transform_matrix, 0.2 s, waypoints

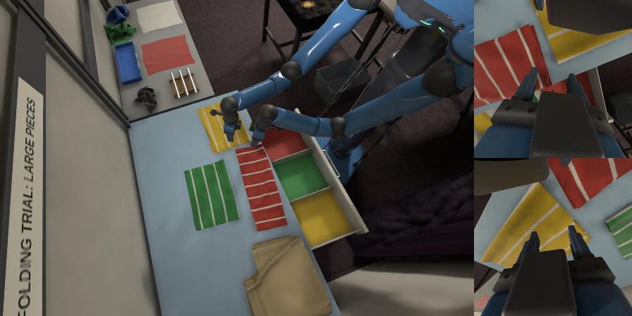R 681 -81 862, 0 0 -100, 56 83 0, 60. L 586 -18 859, 17 -12 -98, -57 -82 0, 60. Base. Camera 818 467 1826, -11 -39 -91, -94 34 -4
right matrix: -0.826 0.564 -0.001 0.681 0.564 0.826 -0.002 -0.081 -0.001 -0.002 -1.000 0.862; gripper: 0.060
left matrix: 0.806 -0.567 0.169 0.586 -0.554 -0.824 -0.117 -0.018 0.206 0.000 -0.979 0.859; gripper: 0.060
base: 0.000 0.000 0.000

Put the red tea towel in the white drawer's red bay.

right matrix: -0.823 0.569 0.000 0.681 0.569 0.823 -0.001 -0.082 0.000 -0.001 -1.000 0.861
left matrix: 0.802 -0.573 0.169 0.587 -0.561 -0.820 -0.115 -0.017 0.204 -0.003 -0.979 0.860
base: 0.011 -0.019 0.131
